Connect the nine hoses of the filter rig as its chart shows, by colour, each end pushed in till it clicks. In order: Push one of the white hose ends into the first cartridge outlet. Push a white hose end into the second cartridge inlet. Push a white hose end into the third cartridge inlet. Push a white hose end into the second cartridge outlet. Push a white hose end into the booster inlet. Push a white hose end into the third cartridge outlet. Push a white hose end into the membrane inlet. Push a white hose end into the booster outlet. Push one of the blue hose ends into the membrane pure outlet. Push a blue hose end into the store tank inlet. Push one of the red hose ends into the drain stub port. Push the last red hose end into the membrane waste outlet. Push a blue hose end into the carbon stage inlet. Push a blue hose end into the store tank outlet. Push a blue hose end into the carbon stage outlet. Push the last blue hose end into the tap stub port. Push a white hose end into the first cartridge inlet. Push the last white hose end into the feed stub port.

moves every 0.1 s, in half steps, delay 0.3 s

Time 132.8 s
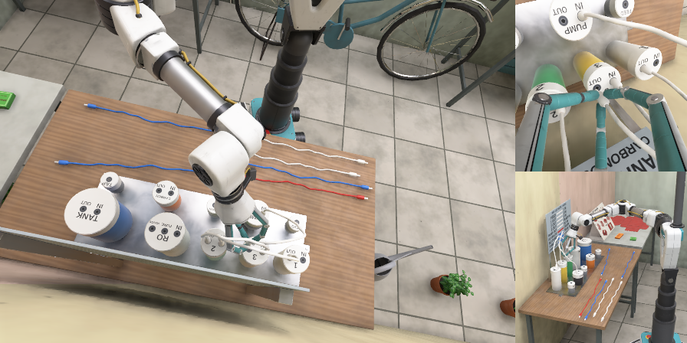C567 R515674272527590467550458424009t500490698i510505699m489506699e448599375

hold
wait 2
R504500500498500500500
R504502499
hold
R502502500
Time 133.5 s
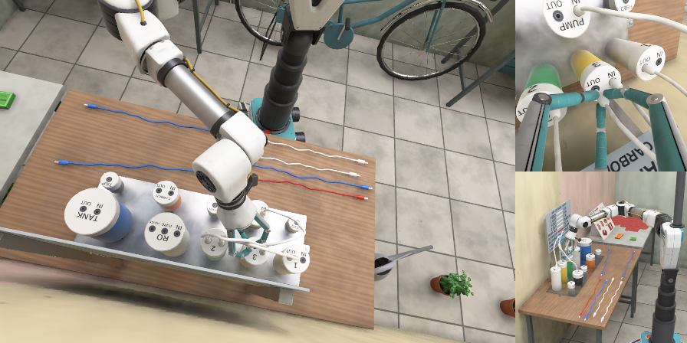C567 R516677270527590466550457425009t500490698i510505699m489506699e449600374

R502502502
R502504502
R502506502
R502506502
hold
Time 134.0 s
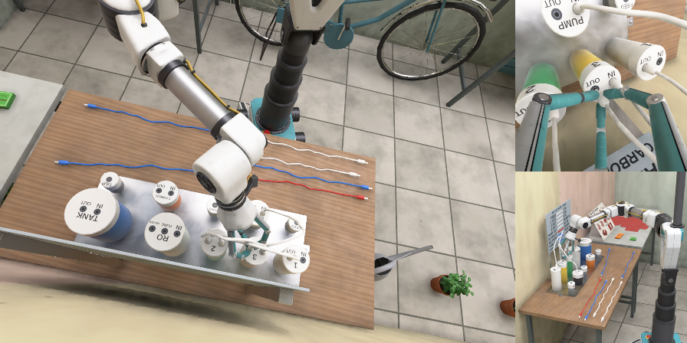C567 R516678270527590466550456425009t500490698i510505699m489506699e449600374

hold
hold
hold
R502494502
R504490502
